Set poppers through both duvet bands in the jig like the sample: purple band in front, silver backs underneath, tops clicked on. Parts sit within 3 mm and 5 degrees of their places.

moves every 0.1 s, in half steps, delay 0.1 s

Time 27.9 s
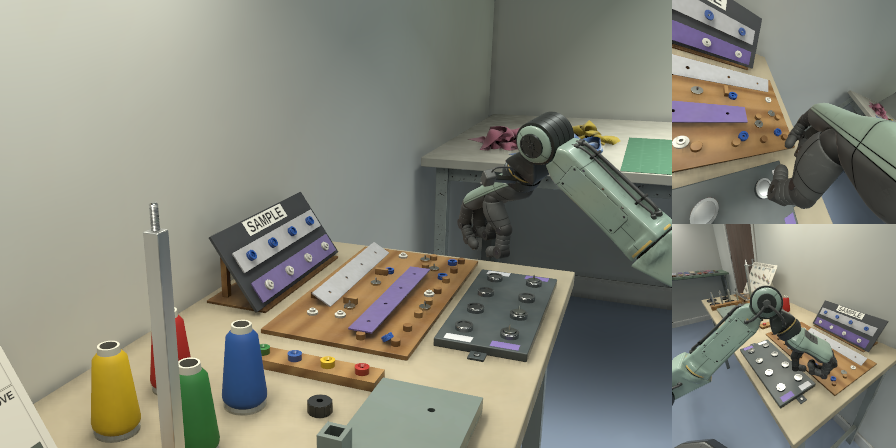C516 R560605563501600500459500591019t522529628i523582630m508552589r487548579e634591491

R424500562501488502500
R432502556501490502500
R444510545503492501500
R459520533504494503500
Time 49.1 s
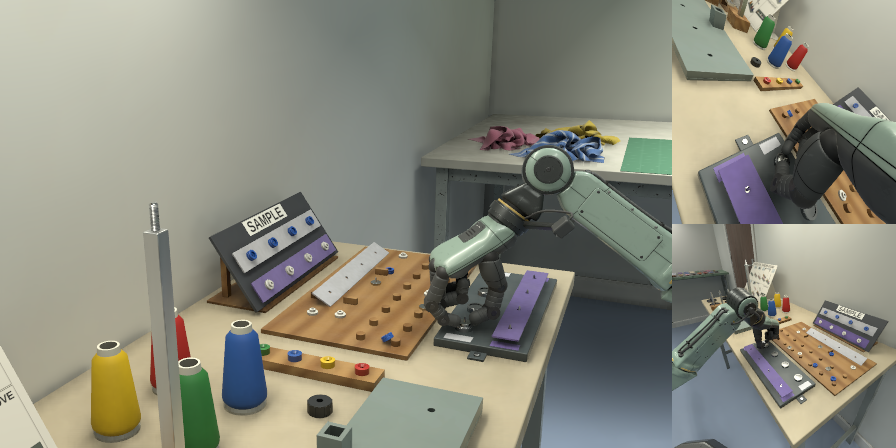C516 R542612500500600500401500489005t522536630i524568631m508553580r487550571e641595478

R500502500
R500500500t500498500i500502500
R500494500t500498500i500503500
R500480504t500495500i499507500m500500501
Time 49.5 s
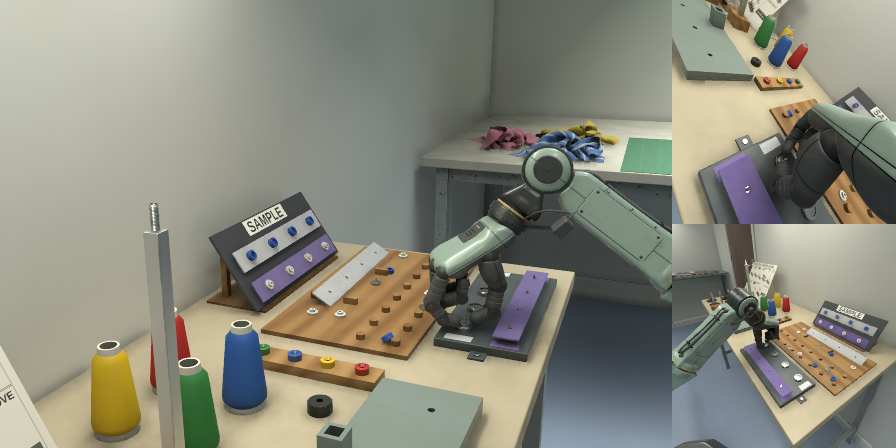C516 R542612500500600500401500489007t522535630i525569631m508553580r487550571e641595478

R495468512t500493500i498511499m500499505r500499504
R484470531t500493500i498511500m500499506r500499506
R473476552t500497500i499507500m499500506r500499506
R466488572t500500499m499500505r500499504
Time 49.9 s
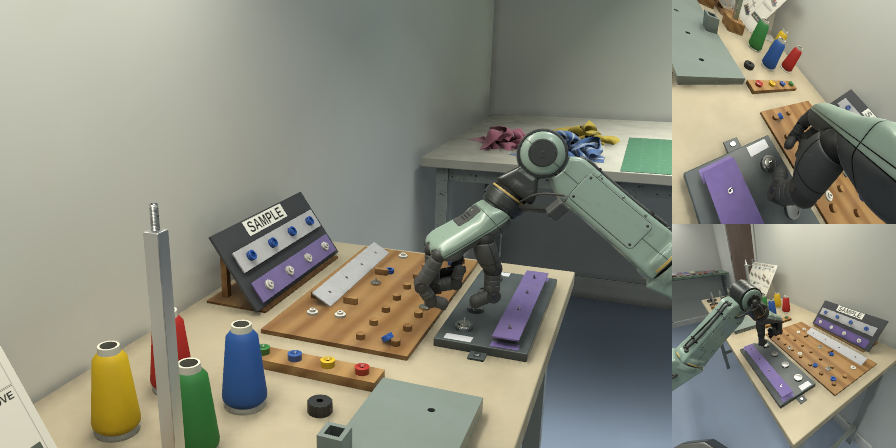C516 R539606506500600500401500489021t522527629i523582631m508552586r487549577e634592482

R461498581t500502499
R466510570t500502500m500500502r500500502
R474518554t500502500
R485524532501502502500
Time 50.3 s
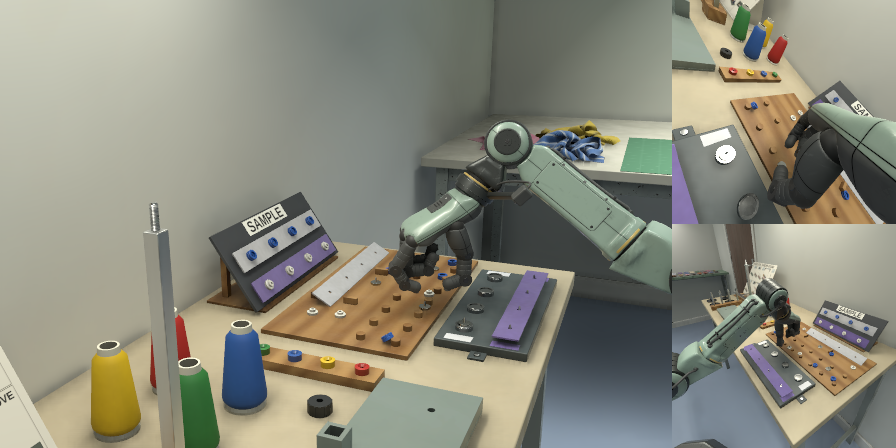C516 R532607520501600500401501489019t522529629i523583631m508552589r487548579e627589489

R495524512
R499516503
hold
hold
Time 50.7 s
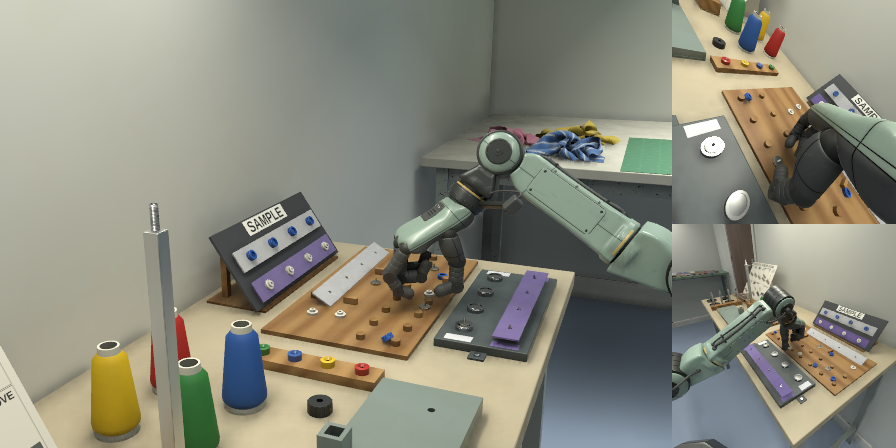C516 R531611523500600500401500490018t522530629i523583631m508553589r487549580e627589490

hold
hold
R499510498t500503500i500496500
R499518498t500504500i501495500
R499520498t500504500i501495500
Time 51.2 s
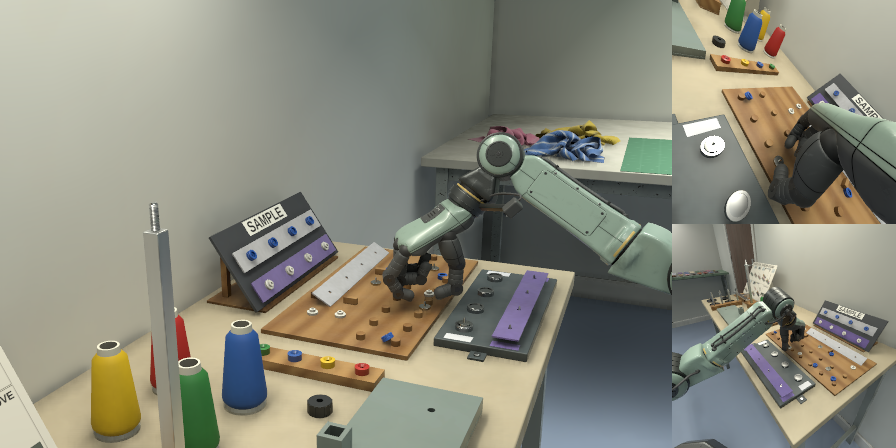C516 R531613523500600500401500490015t522532629i523580631m508553589r487549580e628589490

R500516500t500503500i501494500
R500510500i500495500
R500504500t500502500i500495500
R500502500t500503500i501494500
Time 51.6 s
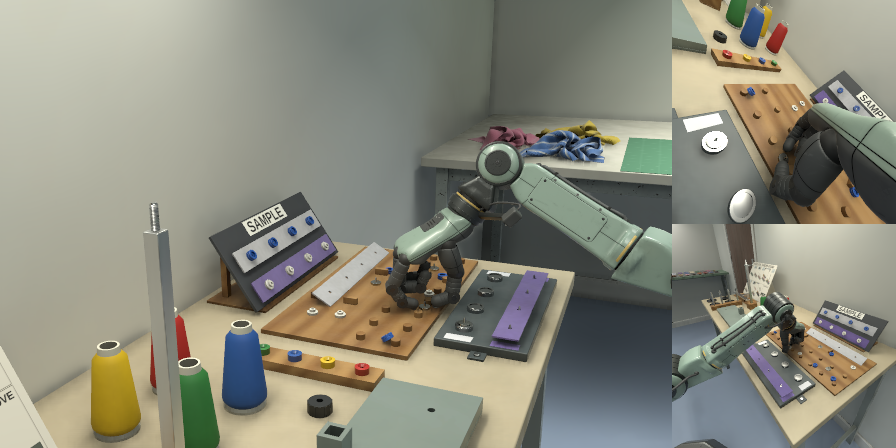C516 R530615523500600500401500490009t522535629i524574631m508553589r487549580e628589489

Rt500503500i501494500
Rt500503500i501494500
Rt500501500i500497500
Rt500501499i500497498m500500499r500500499
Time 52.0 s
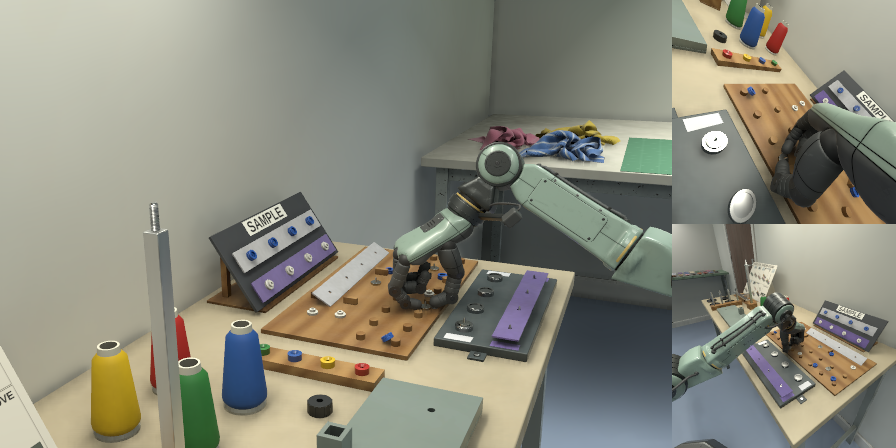C516 R530615523500600500401500490004t522537630i524569632m508553589r487549580e628589489

Rt500502498m500500496r500500496
R500498500t500505498i501495498
R500488500m500500496r500500496
R502474499500498500500i501495498m500500496r500500497
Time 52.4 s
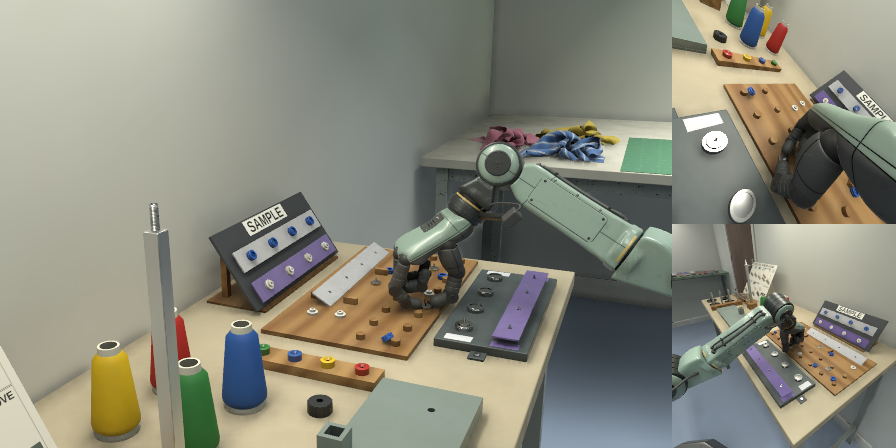C516 R530615523500600500401500490005t522537629i524569632m508553586r487549576e628589489

R512458496500494500500m500500496r500500497
R526452493500488500500
R551466485500480500500m500500498r500501498
R571484476499474498500
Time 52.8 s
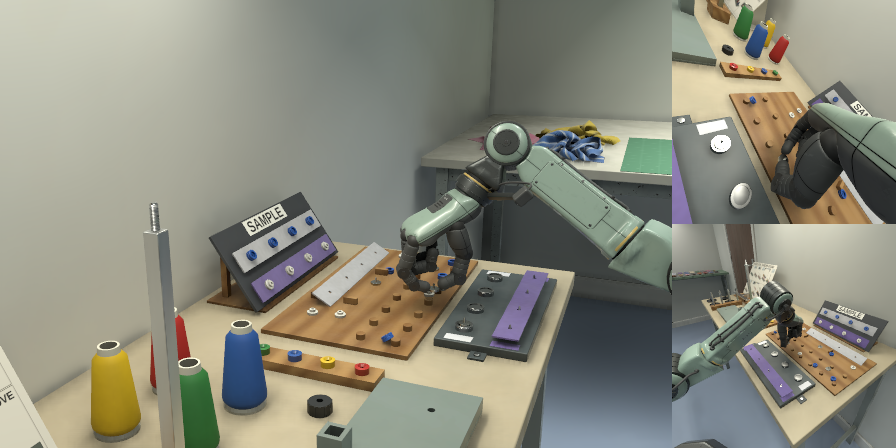C516 R536606521499600500402499481005t522537629i524569632m508553581r487549573e629589490

R571502476499476498500
R558514481499482498500
R536522488499488498500
R517524493499492498500
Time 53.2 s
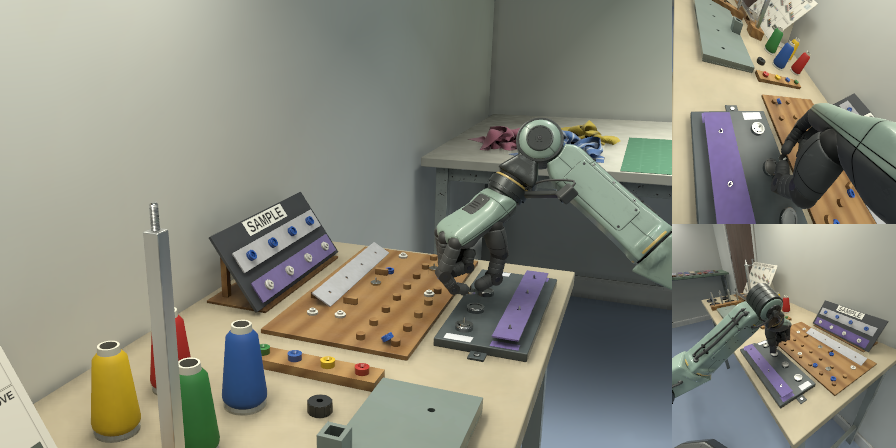C516 R548607517499600500405499468005t522537629i524569632m508553581r487550572e635592488

R505516497
hold
hold
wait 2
R500506500
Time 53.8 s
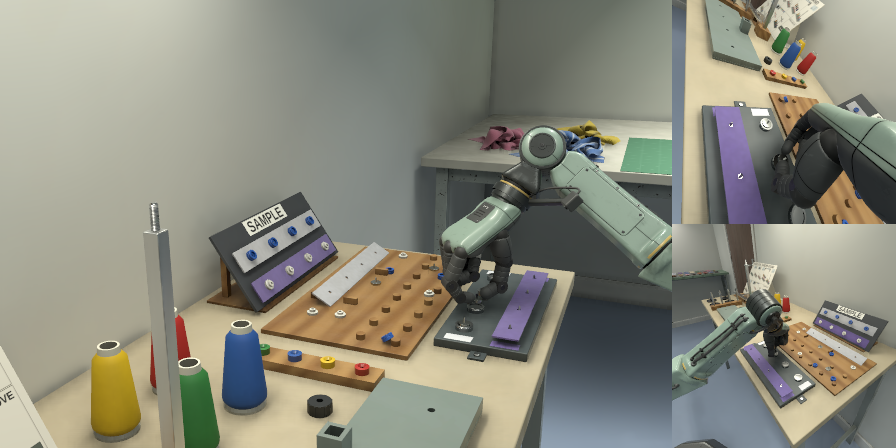C516 R550610517500600500406500465005t522537629i524569632m508553581r487550572e637592487

R498510501
R498510501
R500508500
R500506500
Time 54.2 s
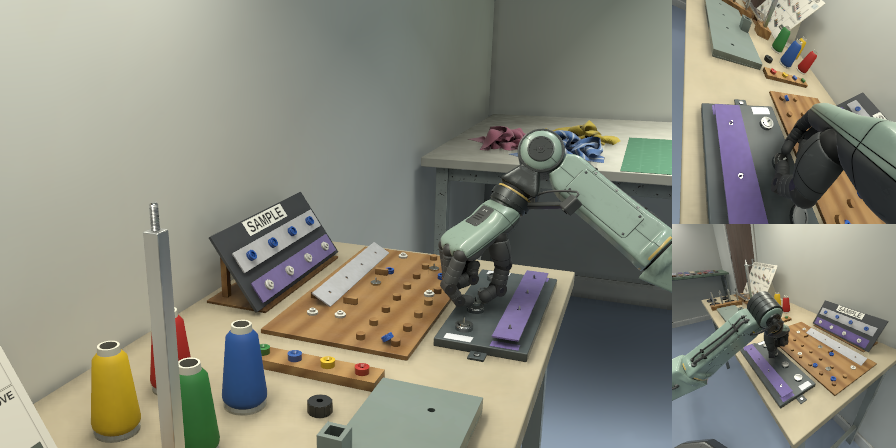C516 R549611517500600500406500465005t522537629i524569632m508553581r487550572e638593486

R500506500
hold
hold
Rt501504499i501497499r500500499
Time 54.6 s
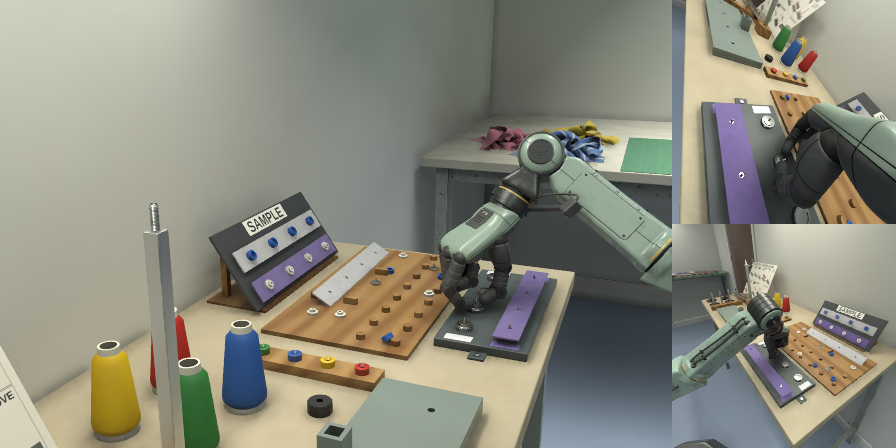C516 R549612517500600500406500465005t522537630i525568631m508553581r487550572e638593486

R501504502t500501500i500499500r500500499
Rt500499500i500501500r500500501
R502502499r500500501
R500500500t500498500i500502500
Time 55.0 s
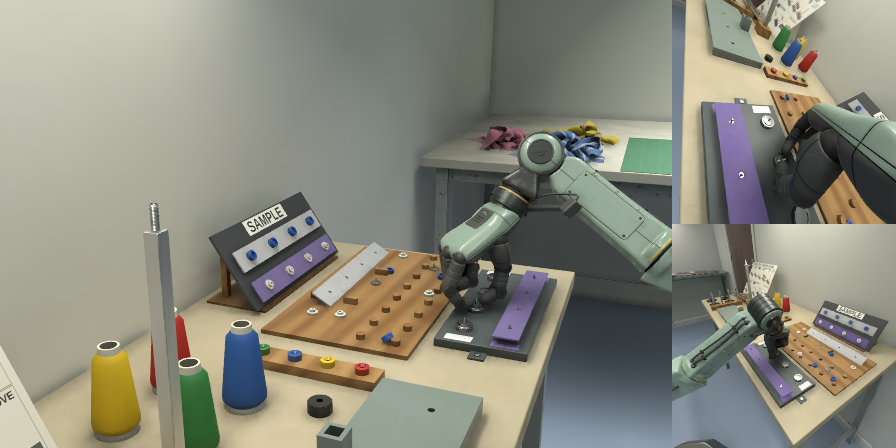C516 R549612517500600500406500465005t522536630i525568631m508553581r487550571e638593486

R500494500t500498500
R497480504t500496500i499504500
R491468509500498500500t500495500i499509500m500500504r500499503
R474470523500492500500t500493500i498511500m500500506r500499505
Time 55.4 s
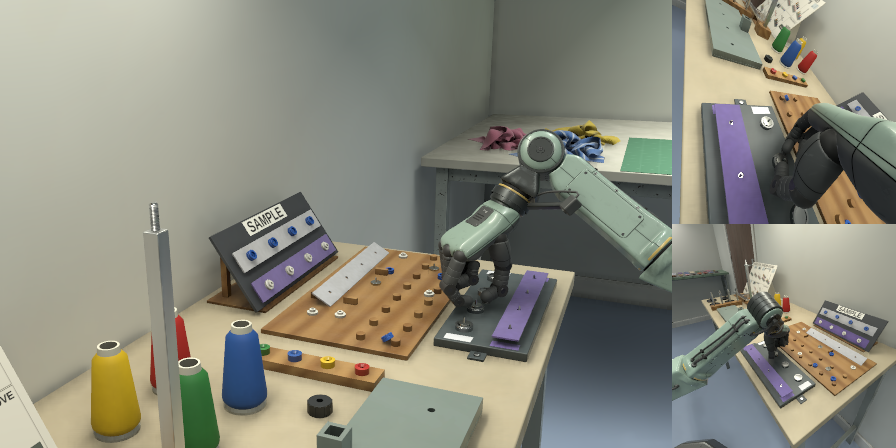C516 R549610517500600500406500466009t522534629i525571631m508553581r487550572e637592487

R453478540500486500500t500495499i499509499m500500507r500499506
R439488557500480500500t500498499m500500505
R431496563500476500500t500501500
R430498561500476500500t500502500r500500501
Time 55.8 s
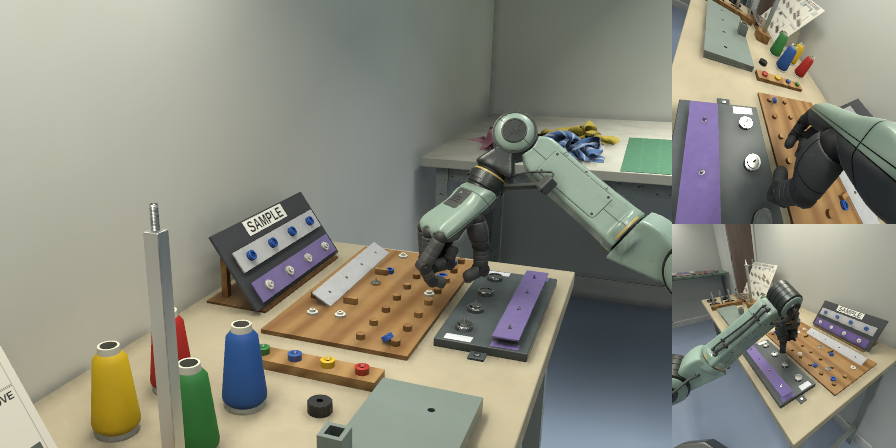C516 R540606525500600500410500456020t522528629i523582630m508552588r487548578e626587496

R437498556500478500500t500502500m500500501r500500501
R442498553501480502500
R448498547501482502500
R452500543501482502500
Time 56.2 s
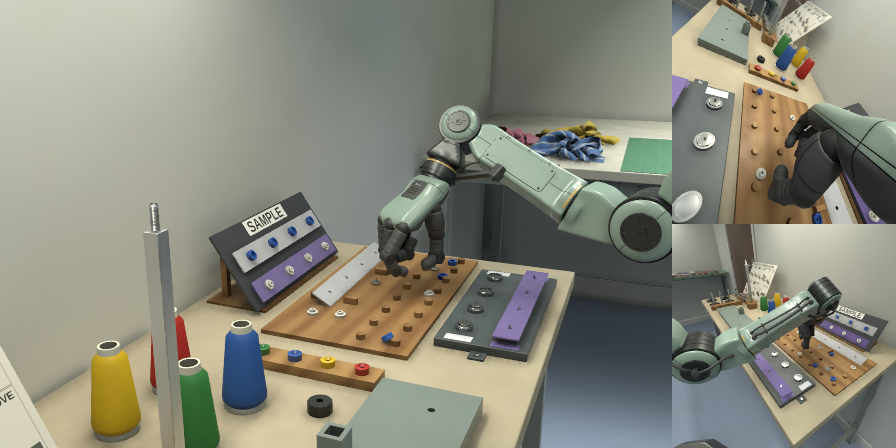C516 R526605538501600499419500441019t522530629i523582630m508552589r487548579e611574509

R454502542503484501500
R459508537503488501500
R463514533501488502500
R472520524501490502500
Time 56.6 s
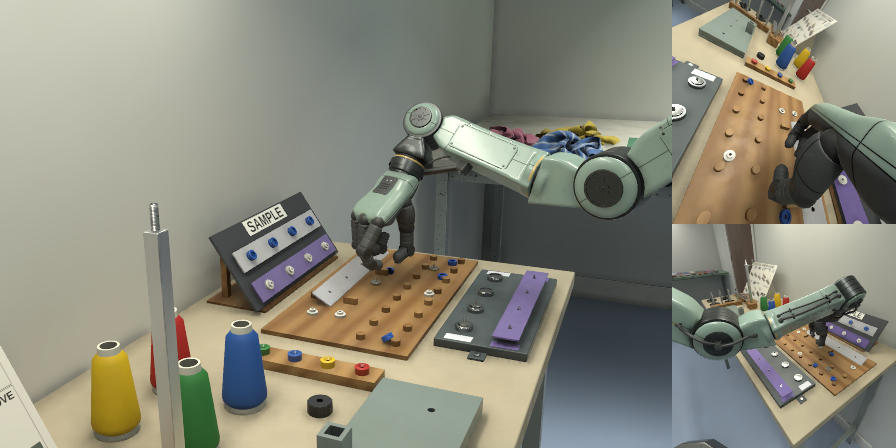C516 R516606547501600500427501432018t522530629i523582630m508552590r487548579e600560518

R484522513501494502500
R496520505
hold
R500502500
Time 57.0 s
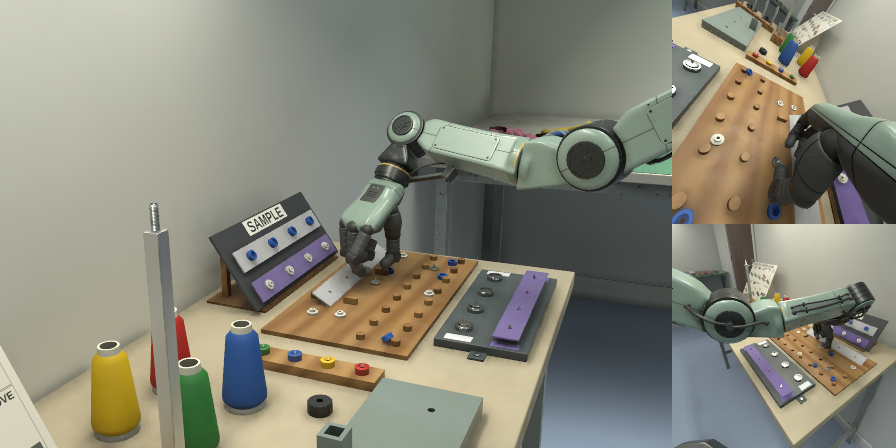C516 R512611551501600499431500428018t522530629i523582630m508552590r487548579e595552522

hold
hold
hold
R500510500t500501500i500499500
R502520499t500504500i500496500
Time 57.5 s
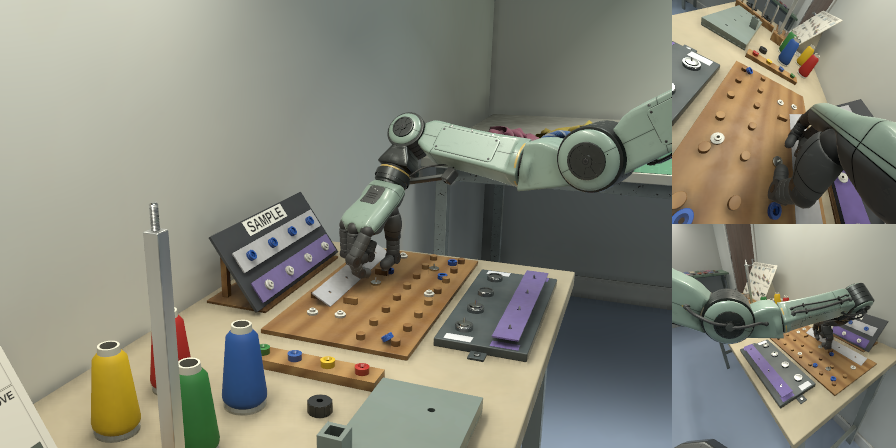C516 R512611551500600500431500428018t522530629i523582630m508552590r487548579e596552522

R500522500t500504500
R500518500t500504500i500496501
R500510500i500496500
Rt500502500i500495500
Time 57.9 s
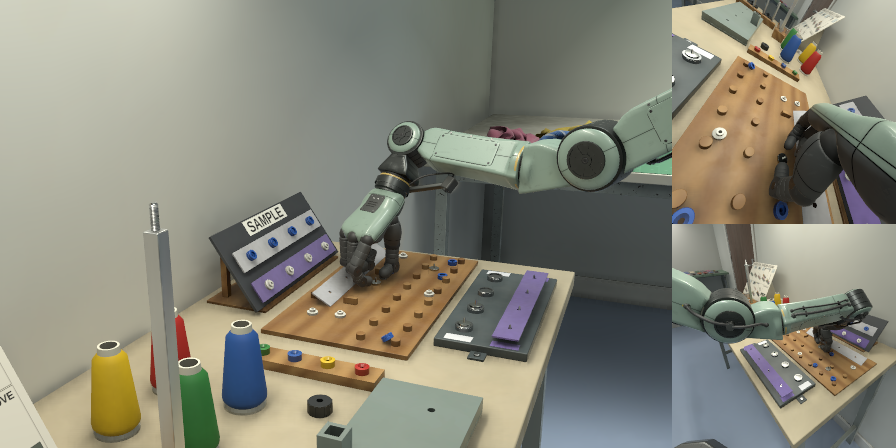C516 R512615551500600500431500428013t522534629i523579630m508552590r487548579e595552522

Rt500502500i501495500
Rt500503500i501495500
Rt500503500i501495500
Rt500503500i500495500
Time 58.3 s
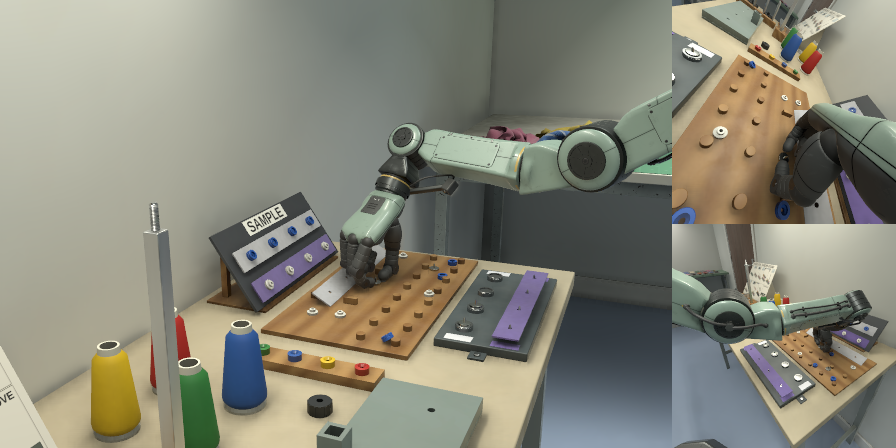C516 R512616551500600500431500428007t522536629i524573631m508552590r487548579e596552522

Rt500503500i500495500
Rt500499499i500499499
R500500500t500501498i500497498m500500498r500500498
R500490500t500502498m500500496r500500496
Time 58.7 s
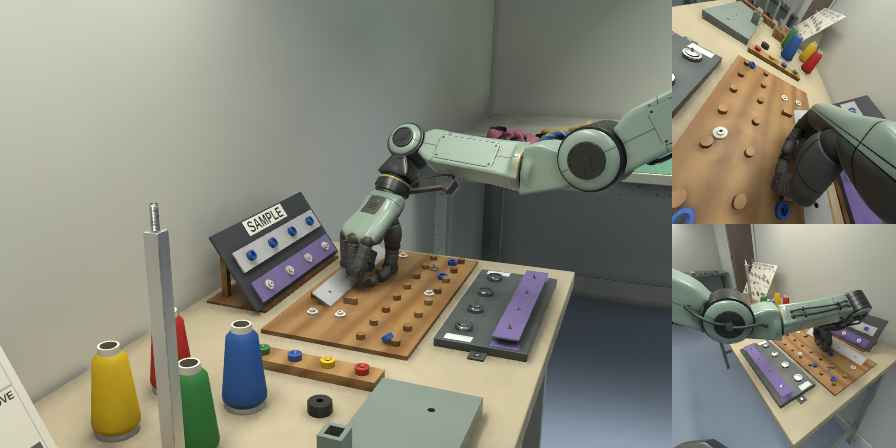C516 R512615551500600500431500428004t522538629i524570631m508552590r487548579e596552522

R502474499t500503499i500497499
R511460499500502500500m500500496r500500496
R523454501500508500500i500498499m500500496r500501497
R544466502500512500500
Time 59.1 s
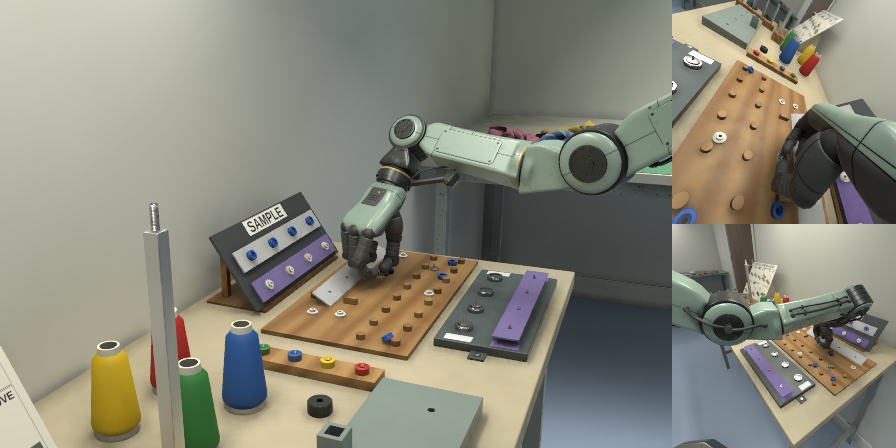C516 R513610550500600500430500428004t522537629i524569631m508553585r487548575e597554522

R561484500500514500500
R572494500500514500500
R582498502499518498500t501504499i501497499
R590500503499522498500m500500499r500500499
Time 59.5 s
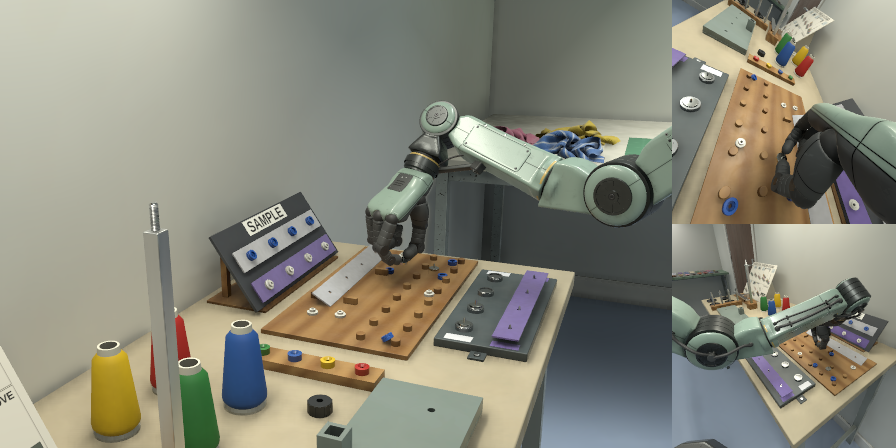C516 R525605551499600501423500436004t522537629i524569631m508553582r487549573e607567518

R596502502499522498500
R600502502499524498500i500496498m500500498r500501498
R600502502499522498500
R593504501499520498500
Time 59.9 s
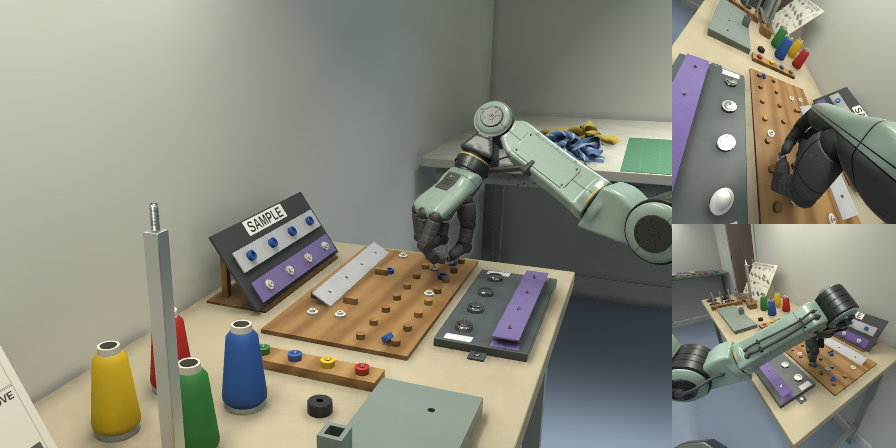C516 R546605551500600501413500450004t522538629i525569631m508553581r487550572e623580511

R575510501499516498500
R557518502499512498500
R535522502499508498500
R516522501t500503499
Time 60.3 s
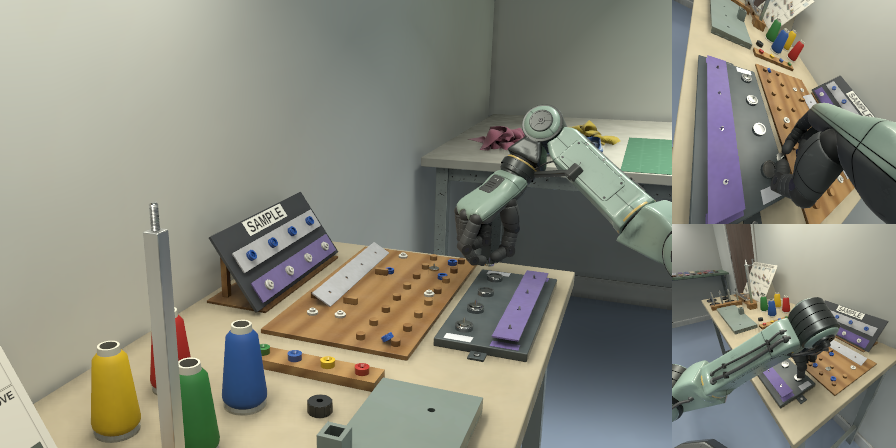C516 R563607551499600501408500461004t523538629i524569631m508553580r487550571e635587505

R504516500500502500500i501497499r500500501
Rm500500501
Rr500499501
Rm500500502r500499501
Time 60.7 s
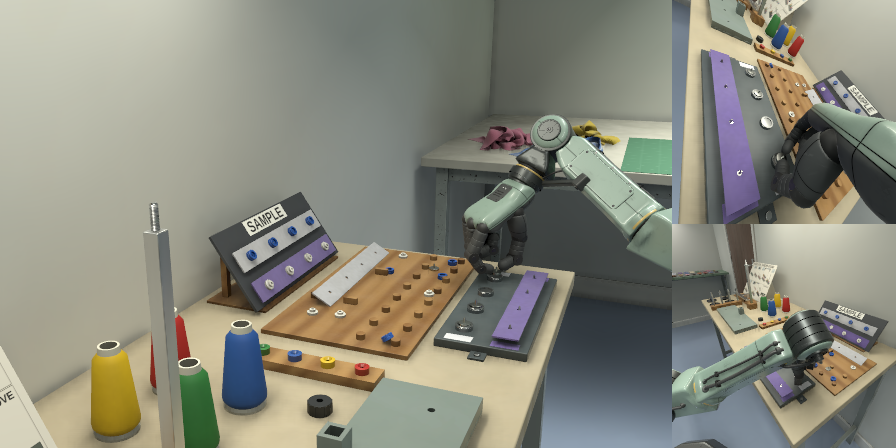C516 R565611552499600501407500463004t522538629i525569631m508553580r487550572e637588503

hold
hold
R499504503
R499508503
R499510503
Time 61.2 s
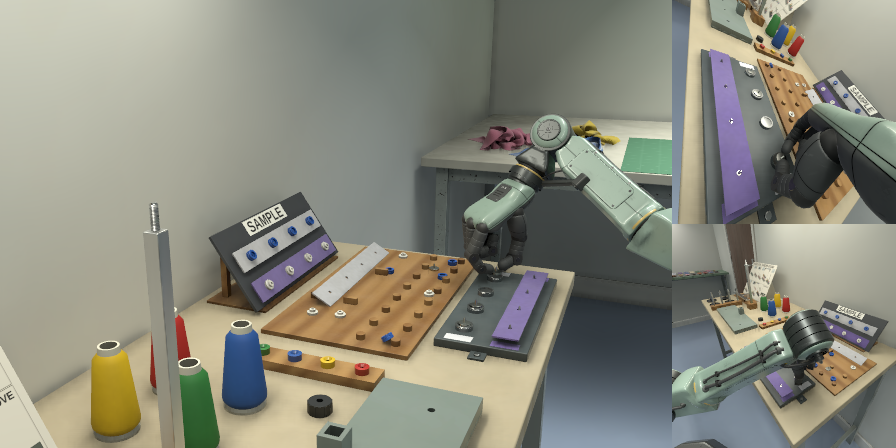C516 R564611552500600501407500463004t522538629i525569631m508552582r487549573e637588503

R498508501
hold
hold
R500502500t500502499i500498499
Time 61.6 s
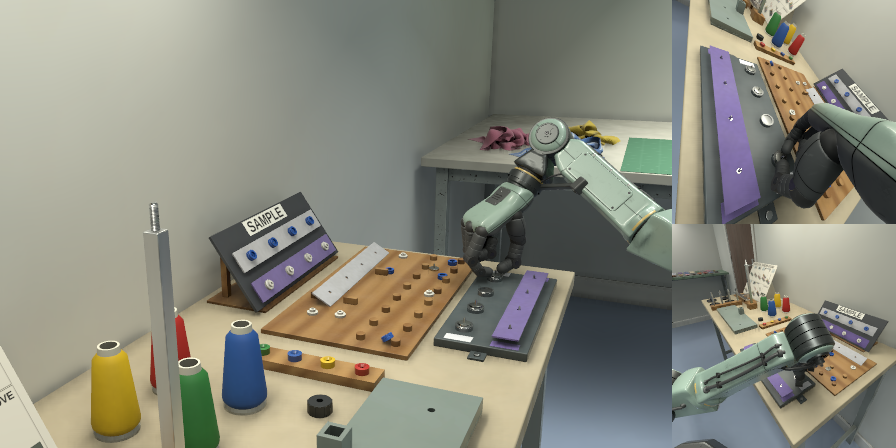C516 R564612552500600501407500463004t522538629i525569631m508552582r487549573e637588503

R500504500t500501500i500499500
R500502500t500499500i500501500
hold
R500498500t500499500i500502500
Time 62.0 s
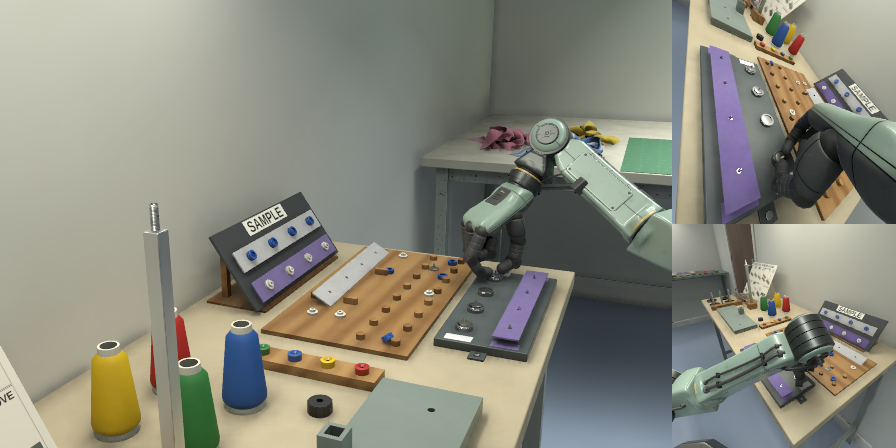C516 R564612552499600501407500463004t522537629i525569631m508552582r487549573e637588503

R500492500t500498500
R498482501t500496500i499505500m500500501r500500501
R493472504500496500500t500494500i499509500m500500504r500499504
R480470513500486500500t500492501i498511500m500500505r500499505
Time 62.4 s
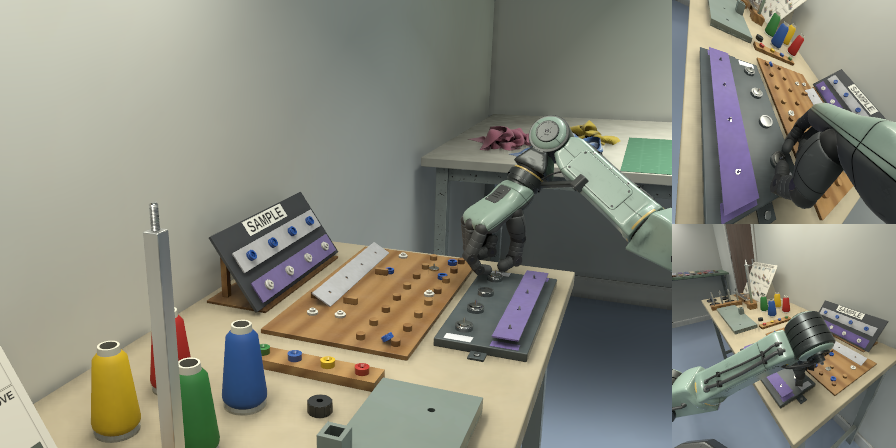C516 R564610552500600501407500464007t522535629i525571631m508552582r487549573e636588504

R468476521499476498500t500495500m500500505r500499505
R463486524499470498500t500498500r500500503
R462494527500468500500t500501499m500500502r500500502
R464498526500468500500
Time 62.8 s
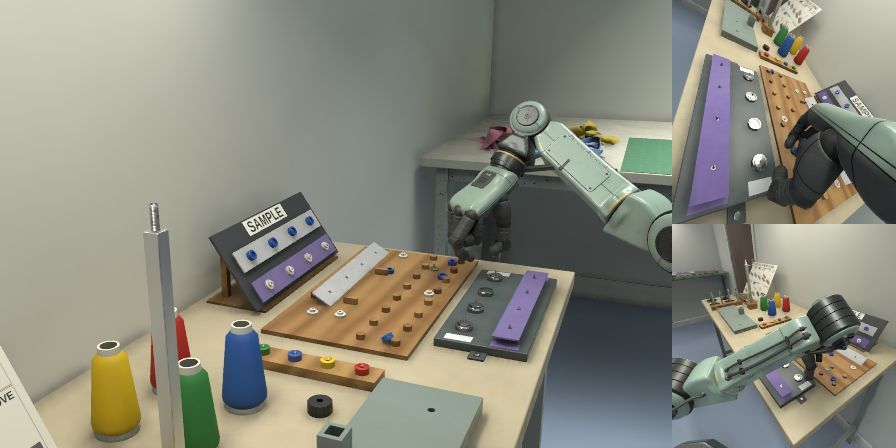C516 R557605557500600500416500446019t522529629i523582631m508552588r487548579e626579515

R466500522500468500500m500500501
R466500522500466500500
R466500522500468500500
R465500523500468500500
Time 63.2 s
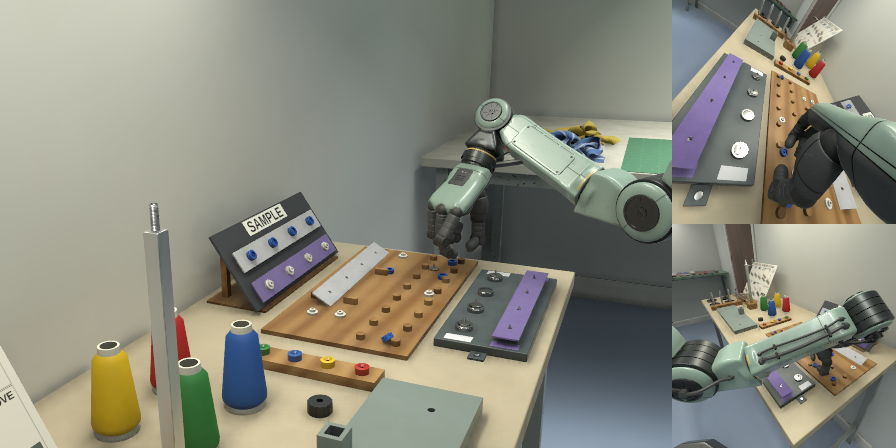C516 R550606562500600500430500429018t522530629i523582631m508552589r487548580e619571522

R466502522501468502500
R470508520501472502500
R474516518500474500500
R481520515500478500500
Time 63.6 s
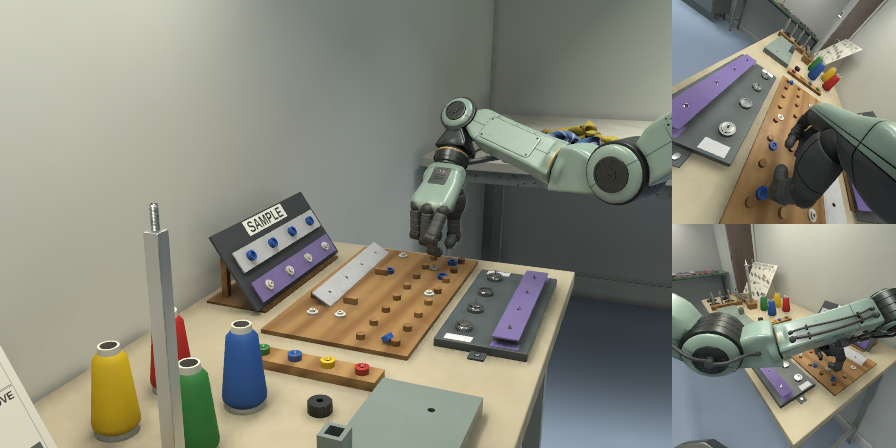C516 R543607566500600499449500414018t522530629i523582631m508552589r487548580e609558530

R490522507500486500500
R496516502501492502500
R500506500
hold
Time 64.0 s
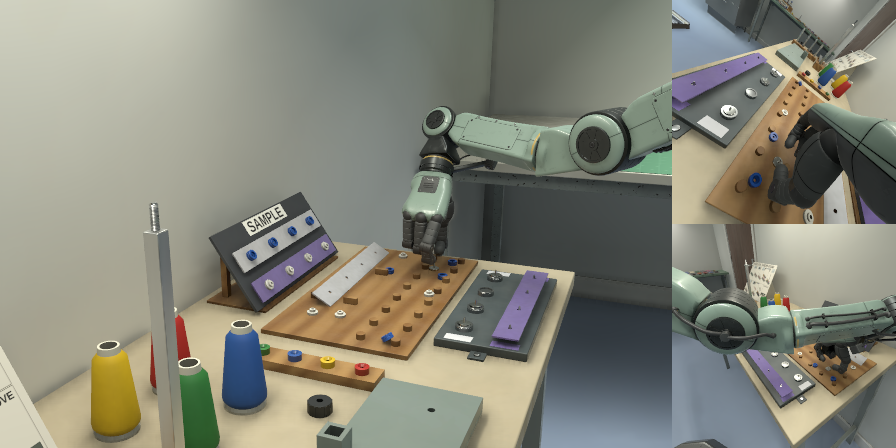C516 R540611568500600499460499408018t522530629i523582631m508552589r487548580e604549535

hold
hold
R500510500t500502500i500497500
R499520498t500505500i501495500
